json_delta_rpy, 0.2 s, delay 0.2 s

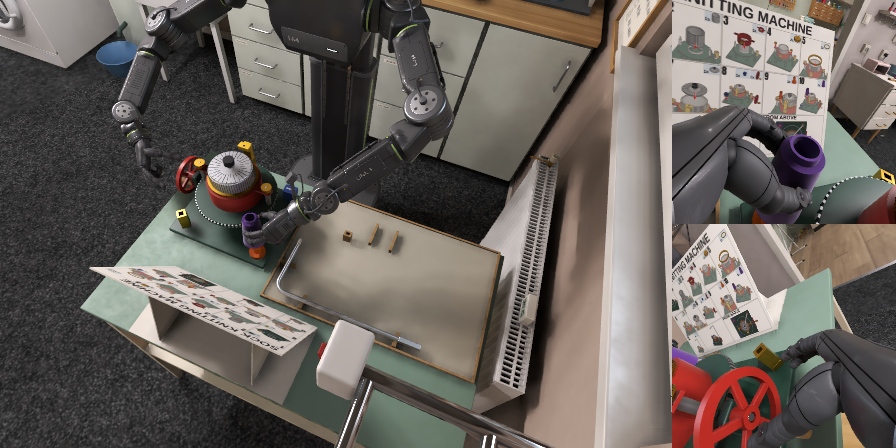R 531 -266 105, -9 95 -30, 95 0 -30, 78, tips 12 -6 104, 20 84 105, 6 85 105, -8 34 55, -18 33 50. L 622 59 151, -2 -82 -57, -100 0 4, 39, tips 13 -11 105, 20 -61 105, 6 -63 105, -8 -36 47, -19 -35 43. Base. Camera 1046 425 981, -52 -18 -83, -39 92 4

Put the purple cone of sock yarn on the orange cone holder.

{"left": {"position": {"x": 0.2, "y": -0.9, "z": -2.7}, "grip": 0.29, "thumb": {"thumb_x": 1.3, "thumb_y": -0.2, "thumb_z": 0.0}}}
